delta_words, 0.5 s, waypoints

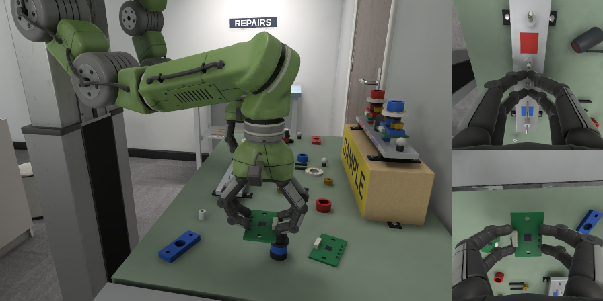R 55 284 443, 1 100 0, -97 1 23, 38, tips 18 -29 132, 18 24 129, -18 29 131, -18 -29 131. L 41 296 858, 0 100 1, 98 0 -22, 0, tips 18 6 148, 18 -7 148, -18 -6 148, -18 8 147. Base. Camera 366, -1 33 95, 100 2 0

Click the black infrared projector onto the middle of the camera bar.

R right 0 close 1t500500501i500500500m500495498r500504499 L left 2 down 16 tipnear 1t500496498i500508497m500504498r500496497 B500500500
